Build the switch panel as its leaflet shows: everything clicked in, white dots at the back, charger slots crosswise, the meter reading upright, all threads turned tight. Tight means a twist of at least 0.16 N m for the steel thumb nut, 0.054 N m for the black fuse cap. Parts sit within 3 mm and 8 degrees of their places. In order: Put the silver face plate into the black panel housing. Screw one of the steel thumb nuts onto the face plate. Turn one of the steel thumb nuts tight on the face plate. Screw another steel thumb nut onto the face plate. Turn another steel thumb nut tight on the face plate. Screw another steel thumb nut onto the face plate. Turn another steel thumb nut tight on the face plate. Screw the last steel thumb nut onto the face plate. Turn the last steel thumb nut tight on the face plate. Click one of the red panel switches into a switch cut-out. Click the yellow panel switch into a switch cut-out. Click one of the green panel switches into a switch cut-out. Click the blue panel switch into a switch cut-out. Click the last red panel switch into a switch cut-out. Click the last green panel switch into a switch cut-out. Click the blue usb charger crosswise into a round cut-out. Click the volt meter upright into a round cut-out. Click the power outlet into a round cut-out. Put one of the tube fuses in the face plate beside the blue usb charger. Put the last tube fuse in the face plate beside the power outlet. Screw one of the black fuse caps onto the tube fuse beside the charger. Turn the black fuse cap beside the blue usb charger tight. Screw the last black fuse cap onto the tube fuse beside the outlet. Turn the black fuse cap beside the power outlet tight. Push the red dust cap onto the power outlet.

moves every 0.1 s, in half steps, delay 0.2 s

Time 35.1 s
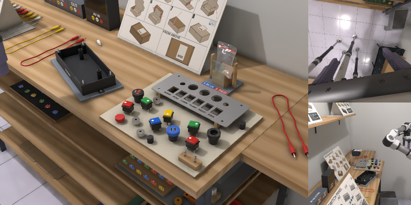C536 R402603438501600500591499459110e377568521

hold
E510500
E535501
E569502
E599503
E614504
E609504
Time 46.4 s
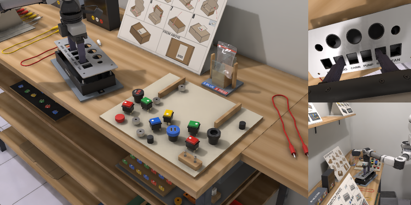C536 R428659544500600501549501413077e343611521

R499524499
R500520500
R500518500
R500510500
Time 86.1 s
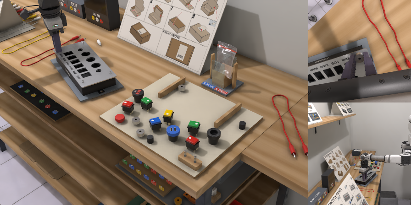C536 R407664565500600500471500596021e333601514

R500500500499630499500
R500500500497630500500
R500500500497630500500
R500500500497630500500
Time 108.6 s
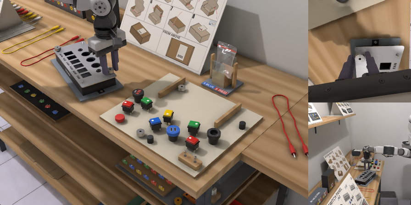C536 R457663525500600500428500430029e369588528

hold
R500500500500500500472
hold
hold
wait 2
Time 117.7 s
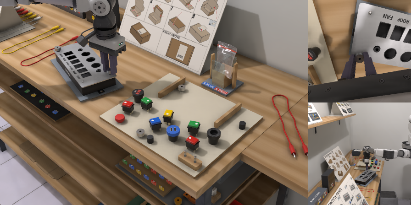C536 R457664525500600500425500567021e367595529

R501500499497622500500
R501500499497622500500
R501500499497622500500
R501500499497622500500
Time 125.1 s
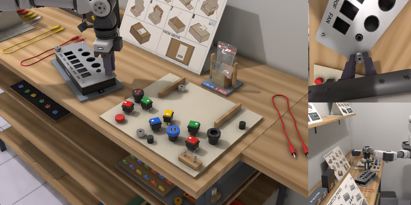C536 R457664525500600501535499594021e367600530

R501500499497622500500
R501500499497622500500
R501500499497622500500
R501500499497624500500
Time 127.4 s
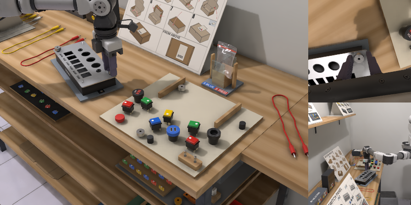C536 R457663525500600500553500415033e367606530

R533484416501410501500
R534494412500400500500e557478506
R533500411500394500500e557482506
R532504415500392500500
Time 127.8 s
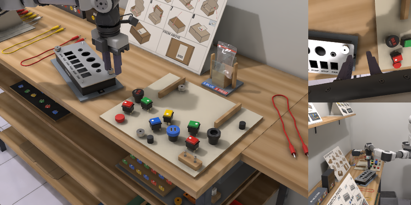C536 R461657513500600500581500441033e374600531

R530506417501392499500
R532506418501392499500
R532506418501392499500
R532506418500394500500
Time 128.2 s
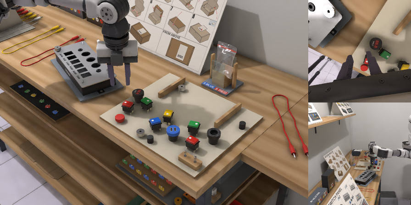C536 R468657496500600500599500510033e386595532

R533508416500394500500
R533508414501394499500
R533512414501394499500
R532514415501402499500
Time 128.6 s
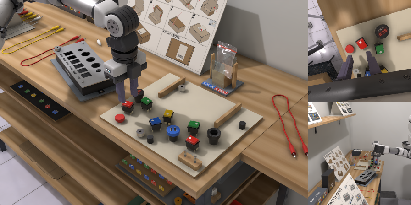C536 R474659479499600500567500575033e401589529

R525520434500424497500e567494477
R518520454500450497500
R509514478499476499500
hold
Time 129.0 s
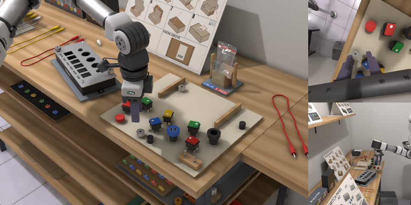C536 R480662463500600501508499600033e418585524

R500500500
R499500501500500500500
hold
R500512500
R500536500
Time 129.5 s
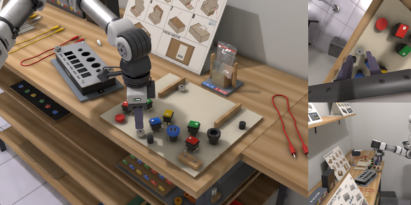C536 R481663460500600500497500600033e420586523

R500550500
R501548501
R501534501
hold
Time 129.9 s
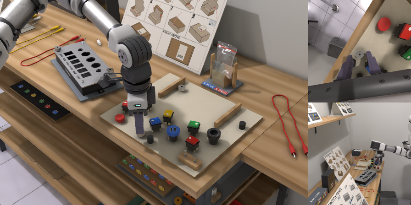C536 R481669460500600500497500600033e422588523

hold
hold
R500500500500500500467
hold
hold
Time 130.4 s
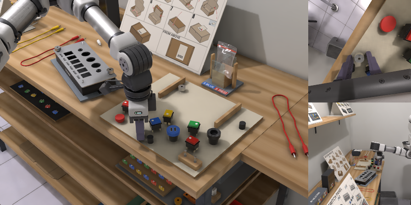C536 R482673460500600500497500600033e423590524

hold
hold
hold
R500496500
R499474499
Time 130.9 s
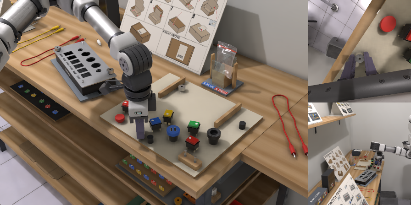C536 R482674460500600500497500600022e423590524

R499448501500498500500
R492432517500488500500
R482434538500472500500
R466446572500446500500e413484521
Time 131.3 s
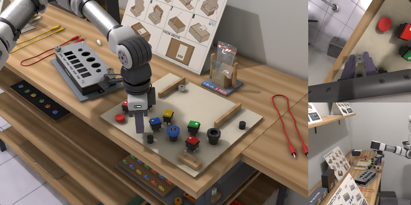C536 R481667461500600500496500600022e421588523

R453460601500424500500e387506529
R446476618500408500500e374510525
R442486623501400501500
R442490623501396501500
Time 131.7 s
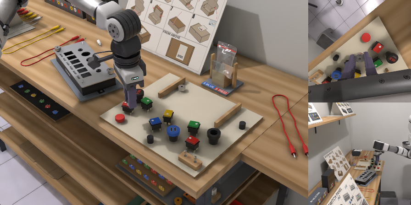C536 R474657476501600500456501590022e405584527

R442490623501396501500e391490492
R444492620501396501500e401518496
R446494618501396501500e412520492
R447494617501396501500
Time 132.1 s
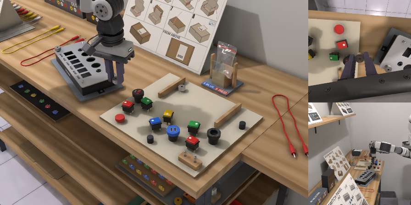C536 R462655501500600500408500539022e380582528

R446492618503396500500
R446492618503396500500
R446492618503394500500
R446490618500394500500
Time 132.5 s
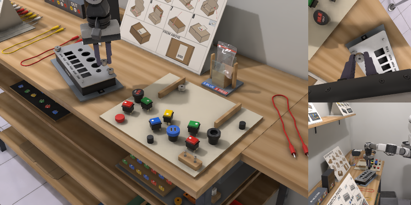C536 R452653525500600500406500467022e364584525

R444490620500396500500e467520494
R442492623501398501500e475530501
R443496624503400500500e486518501
R446498621503406500500e497502500
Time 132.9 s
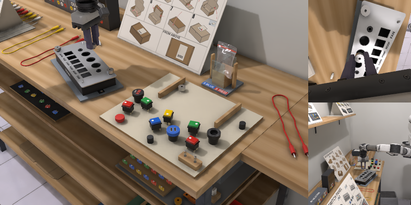C536 R440651549500600499452499412022e356582522

R450502611503416500500e507504504
R461512584501438501500
R475518553501462501500
R490514523501484501500
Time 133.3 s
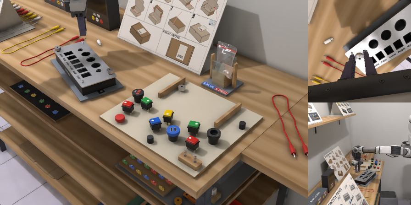C536 R429652572500600500513500401022e355585522

hold
hold
hold
R501500501
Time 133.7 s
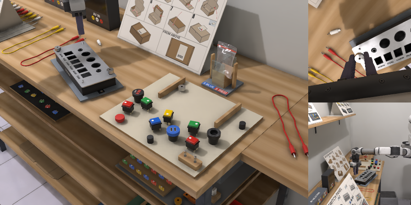C536 R427654577500600500525500403022e356586523

hold
hold
R501516499500492500500
R501530499500486500500
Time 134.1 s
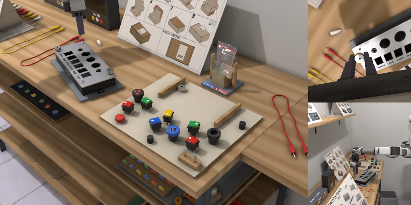C536 R427654577500600500524500403022e356586523

R500538500500482500500
R500532500500482500500
R500528500
R500524500500504500500
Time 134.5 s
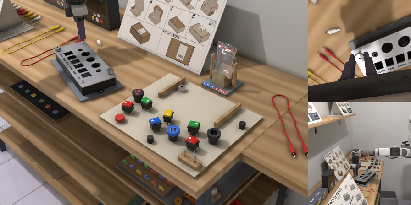C536 R427659577500600500534500406022e356588524

R500516500500548500500
R500508500499596499500
R501502501500624497500
R500502500499630499500
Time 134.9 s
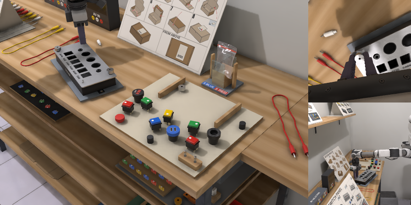C536 R427663576499600500517500401022e356591524

R500504500500630500500
R500504500500630500500
R500504500499630499500
R500504500499630499500
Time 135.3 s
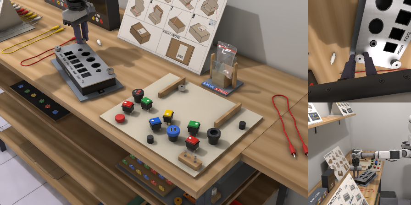C536 R427663576500600500434500425022e355594525

R500504500499630501500
R500504500500632500500
R500504500499632499500
R500504500497630500500
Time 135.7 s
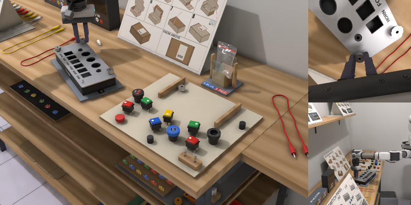C536 R427663577500600500400500504022e354597525

R500504500499630501500
R501504501500630500500
R501504501499632499500
R501504501497632500500
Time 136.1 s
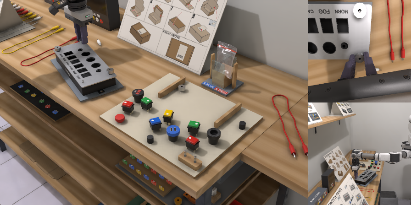C536 R427663577500600500441499581022e354599525

R501504501497630500500
R501504501499630499500
R501504501499630499500
R501504501499630499500
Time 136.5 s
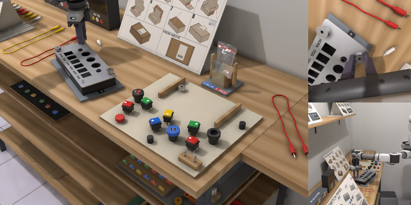C536 R427663577500600500526500597022e354601526

R501504501500630500500
R501504501500632500500
R501504501499632501500
R501504501497630500500
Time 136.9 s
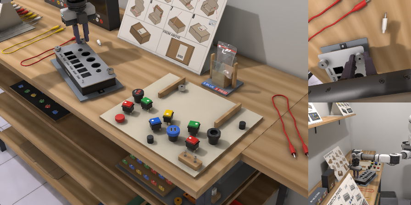C536 R427663577500600500592500540022e353603526

R503504500497630500500
R503504500500622500500
R501504501500582500500
hold
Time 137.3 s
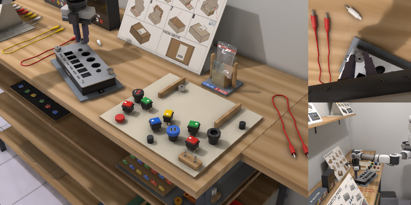C536 R427663577500600500588500453022e354605526

R501504501500508500500
hold
hold
R501504501500500500510
